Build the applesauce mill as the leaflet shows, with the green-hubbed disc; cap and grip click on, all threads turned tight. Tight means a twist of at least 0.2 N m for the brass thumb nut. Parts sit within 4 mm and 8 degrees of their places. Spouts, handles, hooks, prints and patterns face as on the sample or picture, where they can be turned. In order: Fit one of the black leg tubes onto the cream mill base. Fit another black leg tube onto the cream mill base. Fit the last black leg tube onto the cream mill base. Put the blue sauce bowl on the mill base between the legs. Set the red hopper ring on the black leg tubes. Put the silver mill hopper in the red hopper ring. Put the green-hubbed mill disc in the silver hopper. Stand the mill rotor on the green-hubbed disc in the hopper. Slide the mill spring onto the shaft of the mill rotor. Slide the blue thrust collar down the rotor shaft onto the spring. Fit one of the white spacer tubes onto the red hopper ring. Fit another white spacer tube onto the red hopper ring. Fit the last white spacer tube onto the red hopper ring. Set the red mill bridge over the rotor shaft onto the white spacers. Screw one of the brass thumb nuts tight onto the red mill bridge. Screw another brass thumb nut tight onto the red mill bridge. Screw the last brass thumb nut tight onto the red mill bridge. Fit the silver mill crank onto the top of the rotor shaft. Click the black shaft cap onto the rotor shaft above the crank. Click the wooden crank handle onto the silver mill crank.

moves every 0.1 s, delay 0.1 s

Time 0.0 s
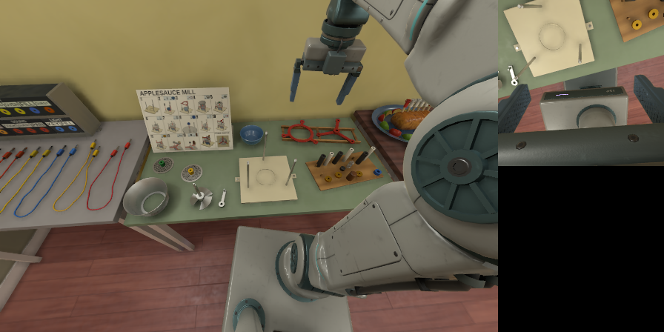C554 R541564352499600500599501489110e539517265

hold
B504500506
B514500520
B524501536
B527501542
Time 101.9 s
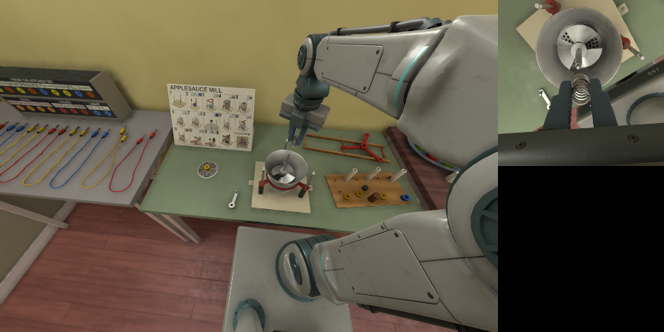C554 R532594343500600500582500442018e542517257

hold
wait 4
R501500500
hold
hold
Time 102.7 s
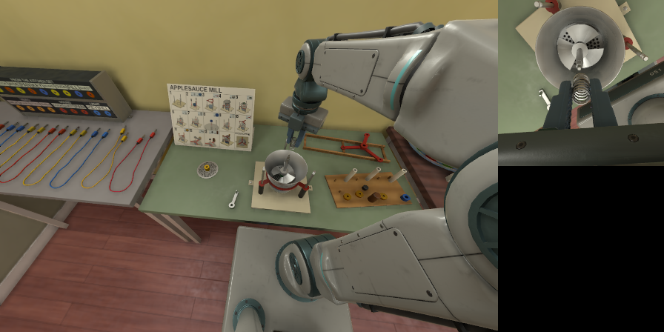C554 R532595343500600500582500442018e542517257

hold
R500504501
R500510501
R499516502
R499518501
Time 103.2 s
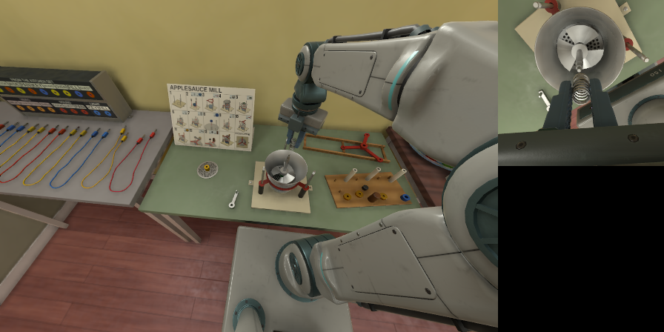C554 R532598344500600500582500442018e542517259

R500516501500501500500
R501513500
R500515500500500500500
R500519500
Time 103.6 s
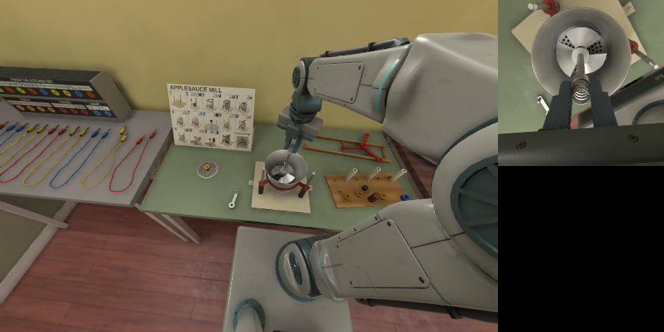C554 R532603344500600500581500442018e541517260

R500525500
R500530501
R500533500
R500532499
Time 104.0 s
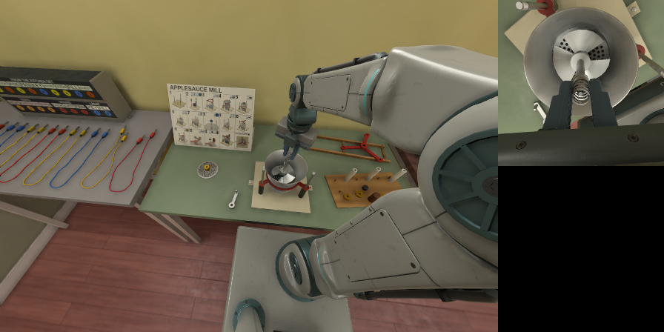C554 R532613344500600500581500442018e541517265

R500528499
R500523500
R500516500
R500509500
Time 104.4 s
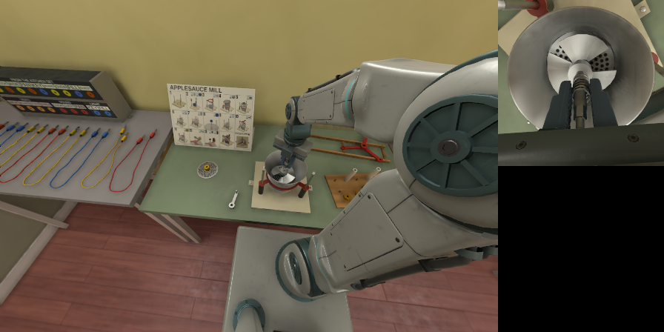C554 R532625344500600500581500442018e539517271

R500504500
hold
hold
hold
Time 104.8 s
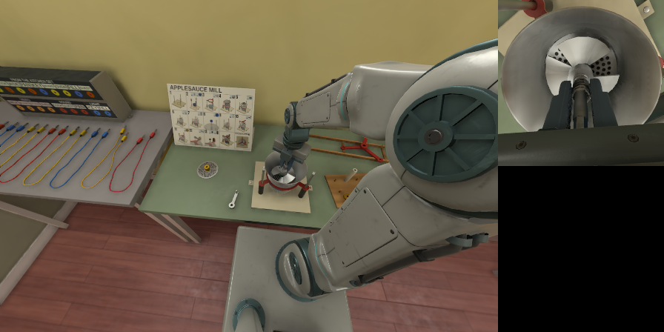C554 R532628344500600500581500442018e539517272

R500500500500500500515
hold
hold
hold
R500497500
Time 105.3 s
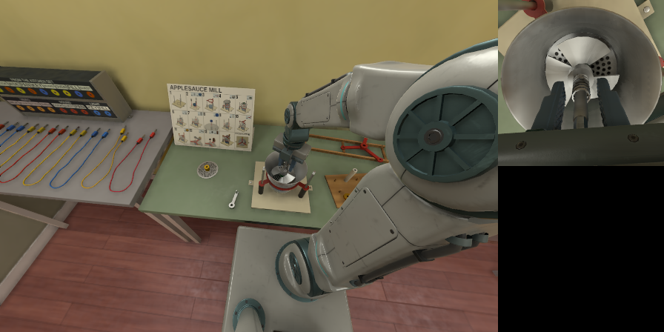C554 R532628344500600500581500442033e539517272

R500492500
R500483500
R500473500
R500463500
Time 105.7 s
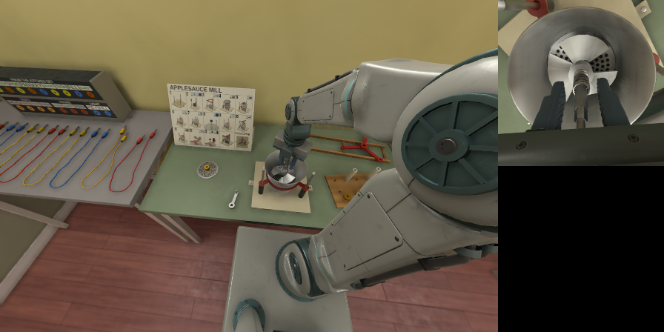C554 R532623344500600500581500442033e540517270

R501455499
R506456499
R514465498
R526482497500500500513
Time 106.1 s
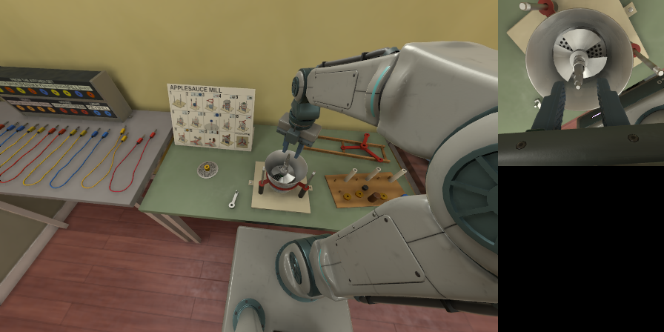C554 R534606344500600500581500442033e541517262

R538499495
R547512494499499500500
R550519494
R552521494
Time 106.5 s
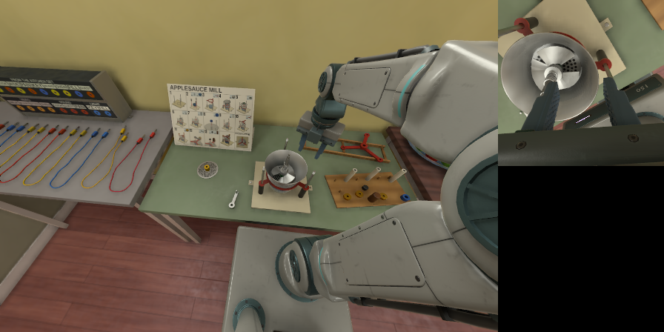C554 R552607341499600500582500443046e542517260

R553521493
R553520493
R552520493500499500500
R552521493
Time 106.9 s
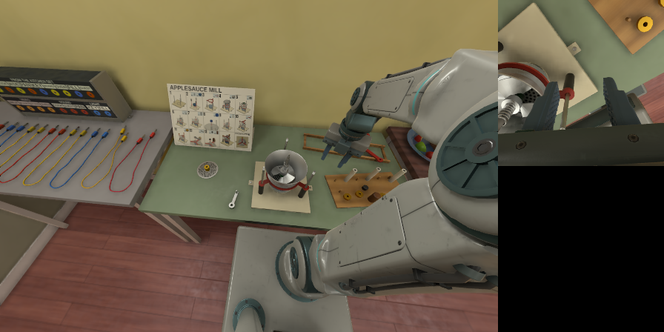C554 R571615339499600500582501443046e543517264

R553521494
R553520494500499499500
R553520494
R553520493e512508538
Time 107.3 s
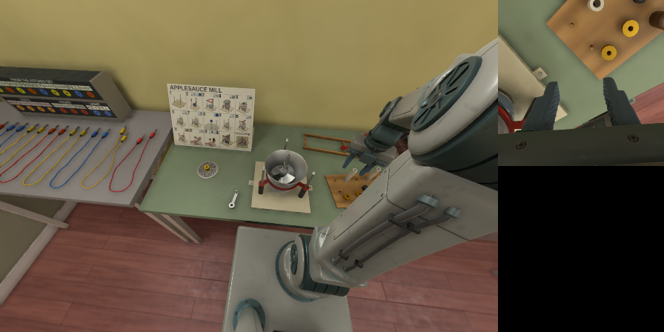C554 R595624336499600500583501444046e547518279

R553521494
R552520494500499499500
R552520493
R553520493501499500500
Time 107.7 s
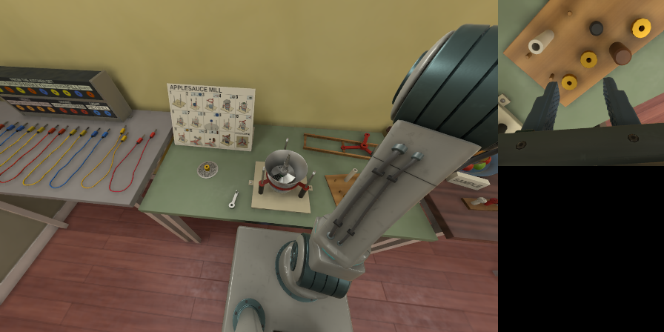C554 R614631334500600500583500445046e553522292

R552521494
R553521494500499500500
R552520493
R552520493
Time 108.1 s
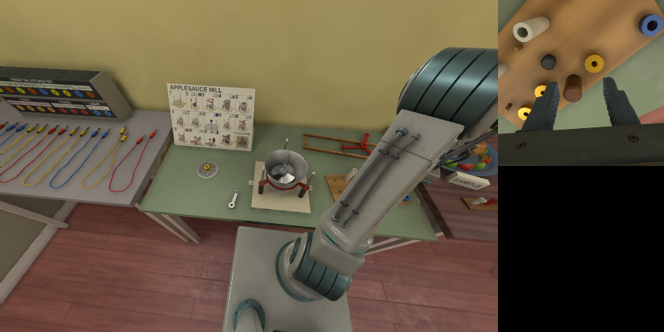C554 R639641331499600500584501446046e571532306

R552520493
R546521494500499499500
R536522496
R522520497
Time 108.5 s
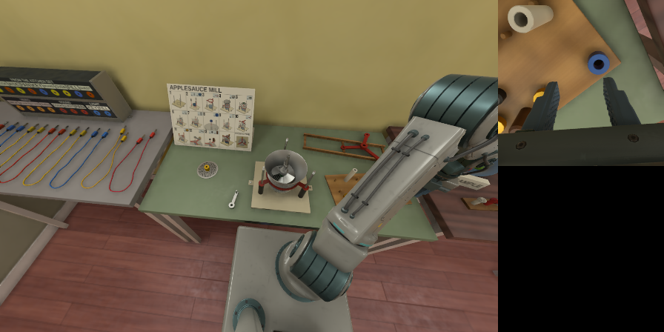C554 R656649329499600500584501446046e583541310

R511516499
R503509500
R500504500
hold
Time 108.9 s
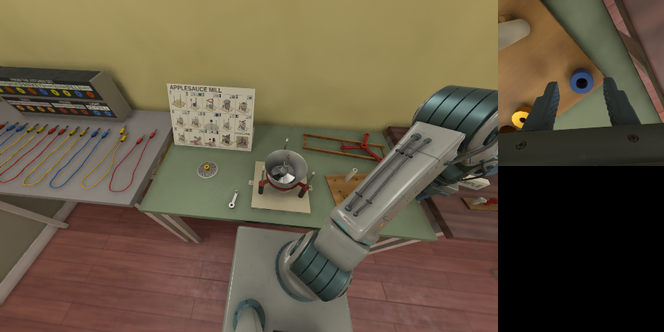C554 R660654328500600500584500446046e589546312

hold
hold
R500502500501500500500
R500506500
R500511499
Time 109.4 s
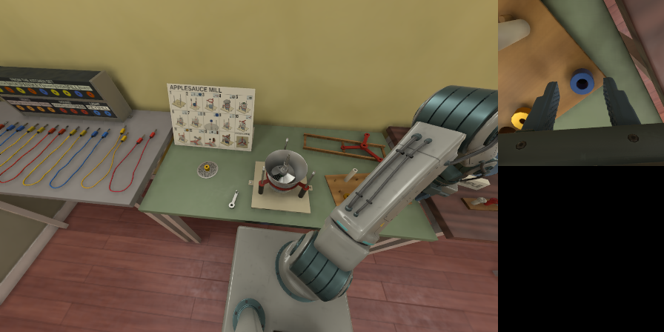C554 R660655328500600501584500446046e589546312

R500514500
R500512500
R500508500
hold
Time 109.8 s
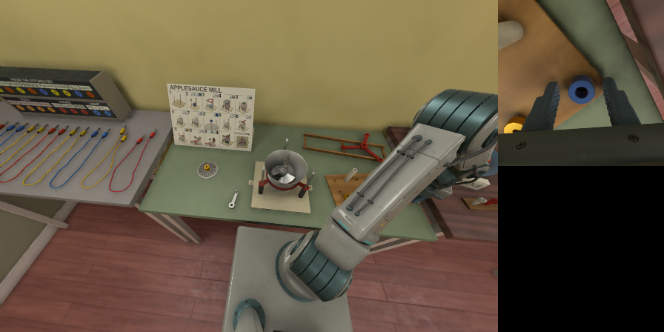C554 R660660328500600501584501446046e591548312

hold
R500500500500500500470
hold
hold
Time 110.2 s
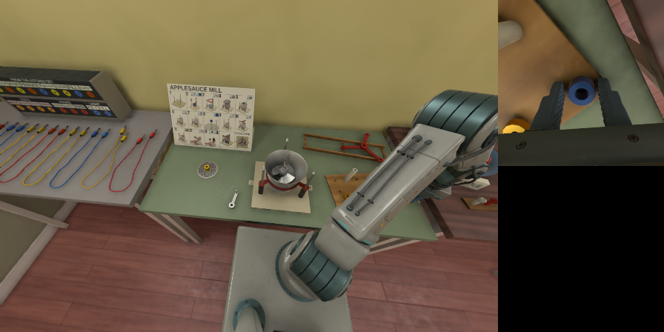C554 R660660328500600501584501446025e592548313

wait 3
R500495500
R498489500
R490481501
R480477502
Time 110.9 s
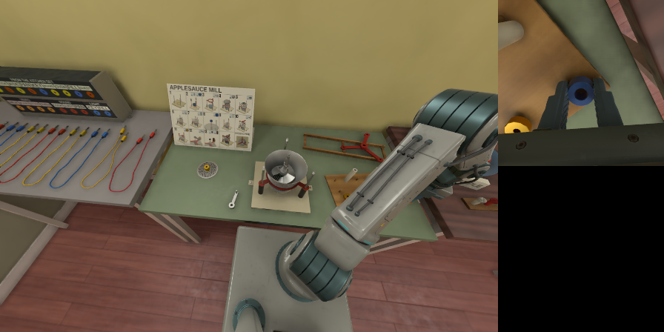C554 R660658328500600501584501446025e589546312

R466474505e468476496
R455474506500501500500
R449474507
R448475506
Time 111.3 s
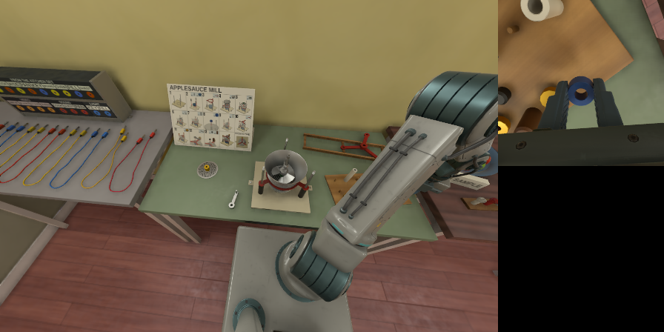C554 R647649330500600501584500446025e579538310

R448475507
R448475507499501501500
R448474507
R447474507
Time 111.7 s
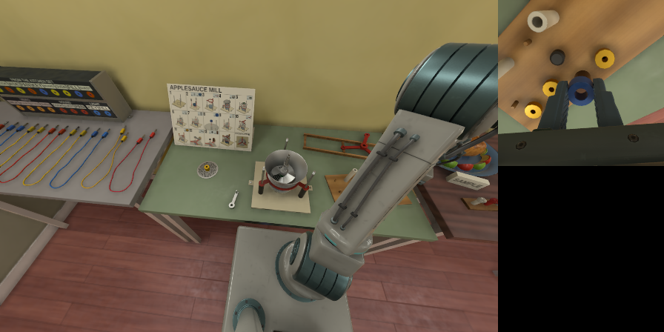C554 R624637333500600501583500445025e558525298

R447474506
R448475506500501500500
R448475507
R448474507
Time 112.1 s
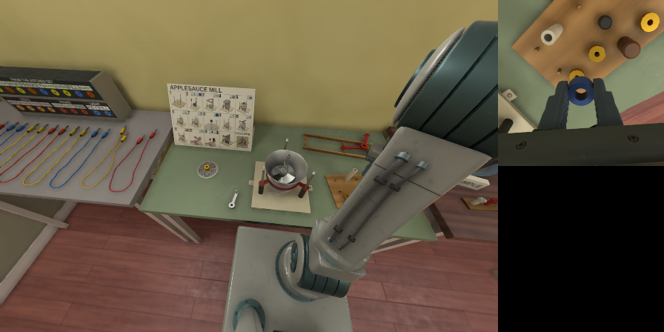C554 R602626335500600501583500444025e548519282

R448474507500501501500
R448475507
R448475507
R448475507
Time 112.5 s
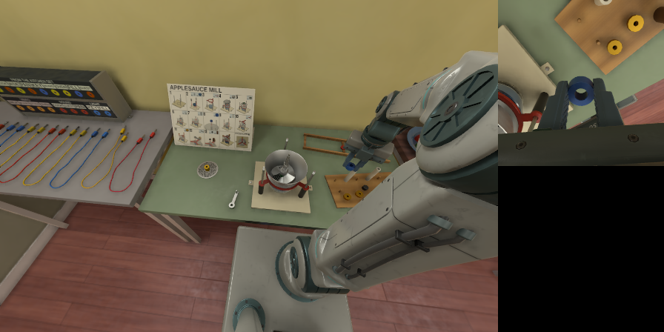C554 R583617338500600501583501444025e545517270

R448474507500501501500
R448474507
R447475507
R448475507500501500500
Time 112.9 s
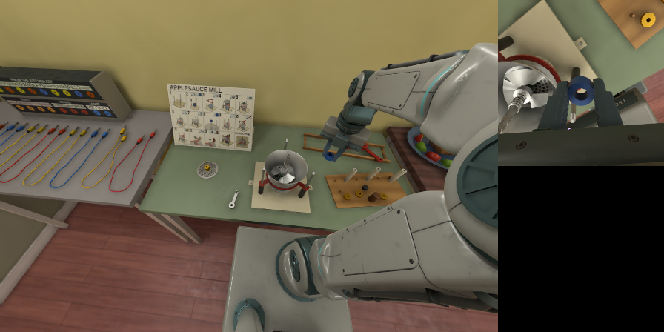C554 R562607340500600501582501443025e544517259

R450476507
R453478506
R461486505
R471494504
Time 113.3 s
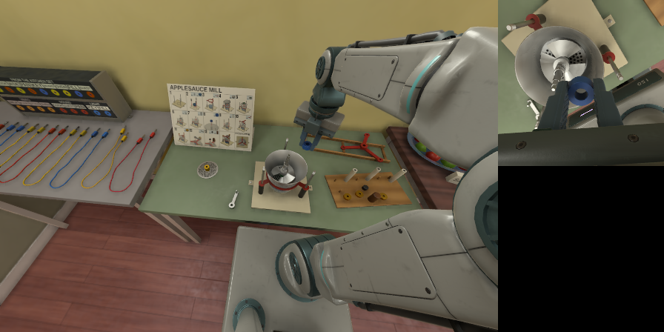C554 R539596343500600501582500442025e543517257

R483504503
R493509501
hold
R500503500
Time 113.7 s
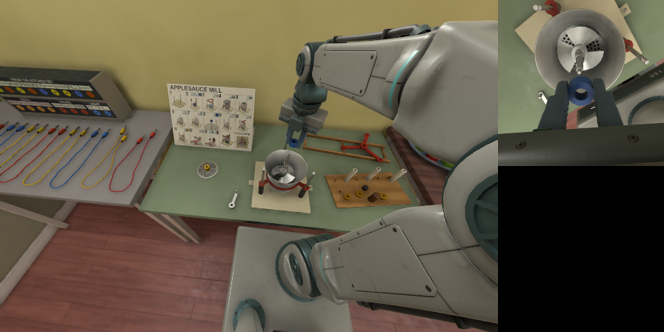C554 R533597344500600500582500442025e542517259

hold
hold
R500504500
R499510500
